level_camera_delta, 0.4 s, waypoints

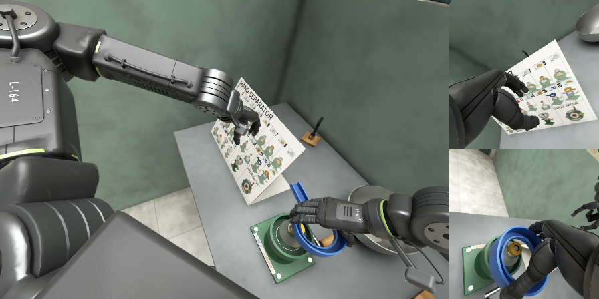R 209 426 116, 0 100 1, -90 0 43, 81, tips 13 -21 97, 18 98 99, 4 98 101, -10 97 99, -24 90 84. L 58 372 355, 0 100 0, -75 0 -66, 46, tips 13 -10 104, 20 -69 106, 5 -69 105, -8 -34 55, -18 -32 50. Base. Head 28 50. Camera 1415, 0 77 64, 100 0 0

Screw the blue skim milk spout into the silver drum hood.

R473517507499482501500t497502501i500494502m501496501r500497501l500500500 L500501501t500500500i500500499m500500500r500500499l500500499 B500500500
